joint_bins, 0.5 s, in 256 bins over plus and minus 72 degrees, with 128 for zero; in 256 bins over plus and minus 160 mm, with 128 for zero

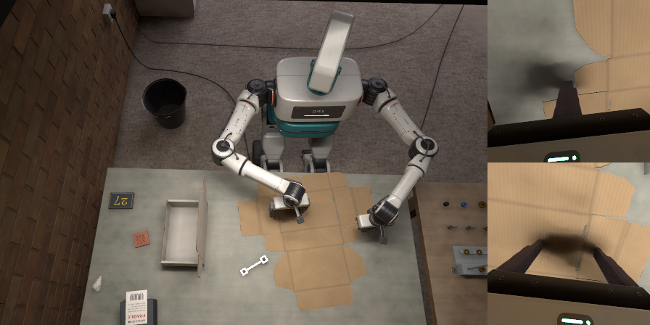R joints 98 29 -93 90 -83 91 -126, 492 -123 15, 0 0 -100, 11 -99 0, 120. L joints 97 28 -93 70 -85 93 -132, 568 187 16, 0 0 -100, 11 -99 0, 0. Torso joints 204. Base. Camera 895 -317 1518, -39 1 -92, 2 100 1

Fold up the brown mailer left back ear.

127 128 128 128 127 127 128 239 128 124 128 125 128 129 129 0 127 128 128 128
